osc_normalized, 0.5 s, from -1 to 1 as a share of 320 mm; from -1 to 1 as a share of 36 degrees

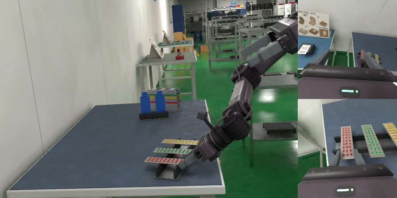R 595 77 45, 74 -29 -60, -37 -93 0, 42. L 452 319 400, 85 -18 -49, -18 -98 6, 110. Base. Camera 693 1102 502, 0 -97 -23, -100 2 -8

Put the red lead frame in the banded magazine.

[-0.101, -0.269, 0.119, -0.001, -0.002, -0.030, 0.41, 0.000, -0.001, 0.000, 0.000, 0.000, 0.000, -1.00, 0.000, 0.000, 0.000]
